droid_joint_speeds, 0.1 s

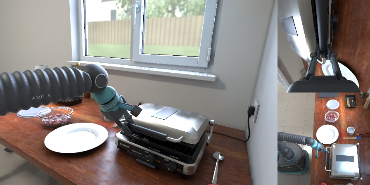R joints 14 2 84 0 57 81, 623 -135 907, 59 -14 -80, -80 4 -60, 20. Torso joints 155. Camera 165 -421 1170, 85 47 -24, 49 -87 5

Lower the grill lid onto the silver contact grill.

[0.02, -0.01, 0.08, 0.04, -0.05, -0.02, 1.00, 0.000]
